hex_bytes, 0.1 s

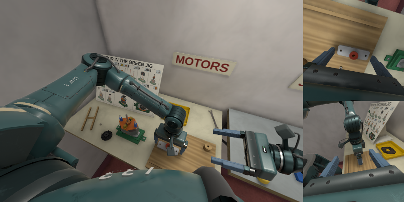R 204 352 167, -87 31 39, 42 0 91, 92. L 78 516 240, -1 100 -1, -91 -1 42, 110. Base. Head 24 44. Camera 551, 0 69 72, 100 0 0

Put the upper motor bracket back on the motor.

80080080080080080029E7F780582B800800800004800800800800800
